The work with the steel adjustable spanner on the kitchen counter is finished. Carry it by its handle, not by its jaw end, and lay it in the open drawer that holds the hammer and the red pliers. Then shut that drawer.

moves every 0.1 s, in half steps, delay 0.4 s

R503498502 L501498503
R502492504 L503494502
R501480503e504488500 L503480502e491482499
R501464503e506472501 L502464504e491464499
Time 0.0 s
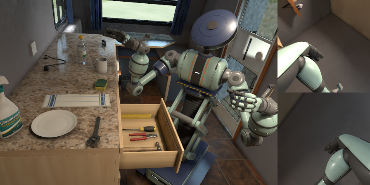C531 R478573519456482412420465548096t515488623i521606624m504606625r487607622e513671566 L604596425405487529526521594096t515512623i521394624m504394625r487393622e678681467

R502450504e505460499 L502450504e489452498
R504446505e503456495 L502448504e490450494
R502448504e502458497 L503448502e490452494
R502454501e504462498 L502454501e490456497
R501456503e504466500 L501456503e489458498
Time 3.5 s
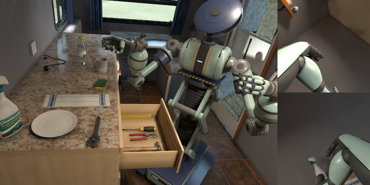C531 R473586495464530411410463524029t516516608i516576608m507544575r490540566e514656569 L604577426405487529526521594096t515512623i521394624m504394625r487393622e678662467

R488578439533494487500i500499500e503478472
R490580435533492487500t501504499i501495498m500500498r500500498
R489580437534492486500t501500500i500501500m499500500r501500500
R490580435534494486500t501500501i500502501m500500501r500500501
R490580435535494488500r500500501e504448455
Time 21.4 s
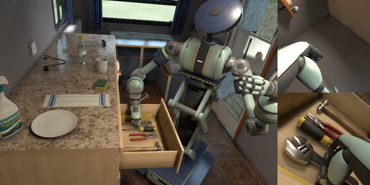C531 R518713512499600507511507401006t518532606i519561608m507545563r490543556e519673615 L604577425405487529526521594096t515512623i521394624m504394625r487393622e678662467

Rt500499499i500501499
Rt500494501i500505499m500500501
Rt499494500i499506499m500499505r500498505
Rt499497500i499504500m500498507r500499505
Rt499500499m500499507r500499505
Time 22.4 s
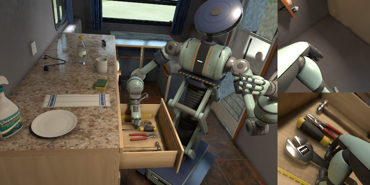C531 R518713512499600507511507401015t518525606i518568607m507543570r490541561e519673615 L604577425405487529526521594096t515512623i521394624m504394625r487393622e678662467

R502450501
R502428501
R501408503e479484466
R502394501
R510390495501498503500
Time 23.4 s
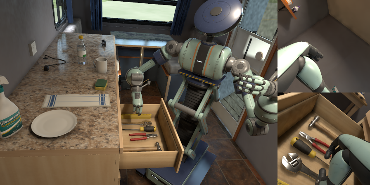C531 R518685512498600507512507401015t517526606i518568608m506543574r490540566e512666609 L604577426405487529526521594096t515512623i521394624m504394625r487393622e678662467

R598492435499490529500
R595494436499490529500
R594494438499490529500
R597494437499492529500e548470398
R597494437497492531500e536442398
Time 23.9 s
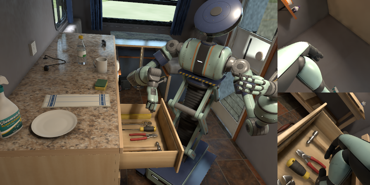C531 R537672498477597505516509402014t517526606i518568608m506543574r490540566e514664583 L604577425405487529526521594096t515512623i521394624m504394625r487393622e678662467

R594494438497490531500e540434403
R591500438499490529500e560450412
R590510440499490529500e568454422
R574540451497488531500e553454439
R549570466496488533500e543476463
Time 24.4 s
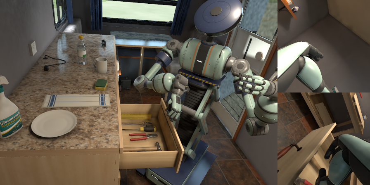C531 R561670480450587501520513403014t517526606i518568608m506543575r490540566e526656554 L604577425405487529526521594096t515512623i521394624m504394625r487393622e678662467

R519588484497490528500e530510490
R502588497499492521500e521540512
R495570504499496513500e513550522
R497542505498496508500e509536517
R500520504e502516508
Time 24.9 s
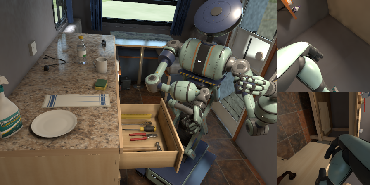C531 R581677465426567495524519405014t517526606i518568608m506543575r490540566e542644535 L605577425405487529526521594096t515512623i521394624m504394625r487393622e678662467

hold
R501498503500500500500
hold
R499498502
R488498500
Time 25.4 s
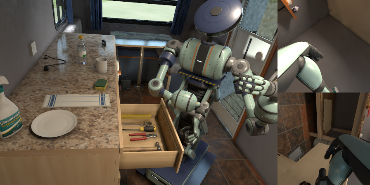C531 R580692464419557491526521406014t517526606i518568608m506543575r490540566e546652537 L605577425405487529526521594096t515512623i521394624m504394625r487393622e678662467

R475498499
R462498498
R455498496
R455498496
R460498497
R454498498
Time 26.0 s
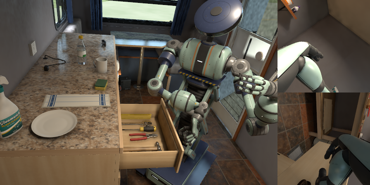C531 R577692464419557491526521406014t517526606i518568608m506543575r490540566e544652538 L605577425405487529526521594096t515512623i521394624m504394625r487393622e678662467

R438500495
R423500493t498499501
R411500493e449482526
R397500492t497499501e447478529
R389500491e447480533
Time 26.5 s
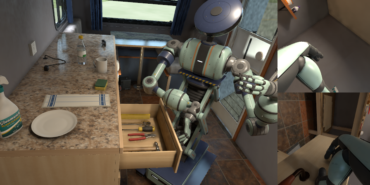C531 R566692462419557490526521406014t519527606i518568608m506543575r490540566e536651542 L605577426405487529526521594096t515512623i521394624m504394625r487393622e678662467

R384500491
R382500490t498498501
R382498490
R387498490t498497501
R397498492
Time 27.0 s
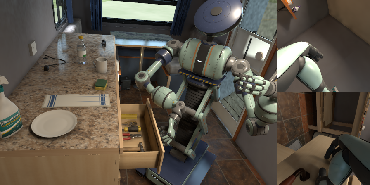C531 R542692460419557491526521406013t518527606i518568608m506543575r490540566e523646550 L605577425405487529526521594096t515512623i521394624m504394625r487393622e678662467

R410498494
R423498496500500500500t499498501e492484502
R437498497
R452498499
R464500502
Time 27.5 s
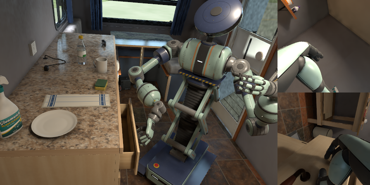C531 R513692456419557491526521406015t517526606i518568608m506543575r490540566e513642558 L605577425405487529526521594096t515512623i521394624m504394625r487393622e678662467

R474500501
R483498501t501500500
R492498502t501501499
hold
Rt500501500
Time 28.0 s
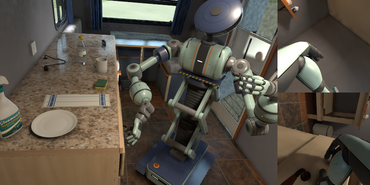C531 R498692455418557491525521406016t516525607i518568608m506543575r490540566e510639560 L605577425405487529526521594096t515512623i521394624m504394625r487393622e678662467

Rt500501500
R503500502t499498500i499502500
R510498503t499494501i499505500
R520496505t496490501i498509500
R541494506t498489503i498510503
R559490507t499489508i499508507
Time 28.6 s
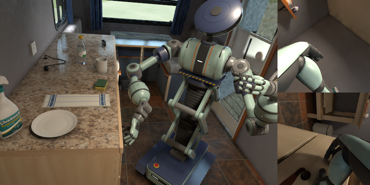C531 R495692454418557491525521406015t518526606i518568608m506543575r490540566e510639561 L605577426405487529526521594096t515512623i521394624m504394625r487393622e678662467

R575488511t500490512i499510513
R584486511t500494510i500505510
R578488510t499497506i500505506
R565490509e521502473
R546492509t500500501
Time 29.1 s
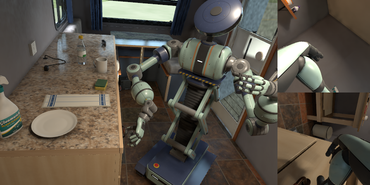C531 R505691455419557491526521406036t515511613i515582614m506543575r490540566e510640560 L604577426405487529526521594096t515512623i521394624m504394625r487393622e678662467

R529494506
R514496504t501499500
hold
Rt500499500
Rt499500500
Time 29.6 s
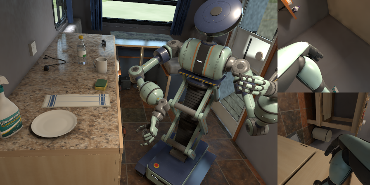C531 R522689457419557491526521406044t514506622i515589622m506543575r490540566e514641556 L605577425405487529526521594096t515512623i521394624m504394625r487393622e678662467

hold
Rt501500500
Rt501500500
hold
hold
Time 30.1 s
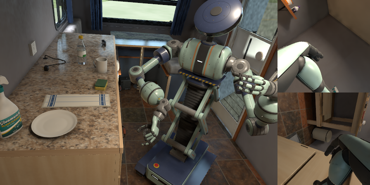C531 R523689457419557491526521406045t514506622i515589622m506543575r490540566e514641556 L604577425405487529526521594096t515512623i521394624m504394625r487393622e678662467

hold
hold
hold
hold
hold
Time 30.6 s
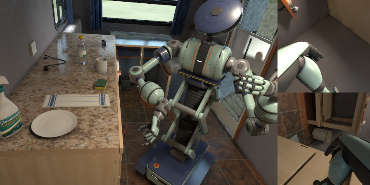C531 R522689457419557491526521406045t515506622i515589622m506543575r490540566e514641556 L604577425405487529526521594096t515512623i521394624m504394625r487393622e678662467

done
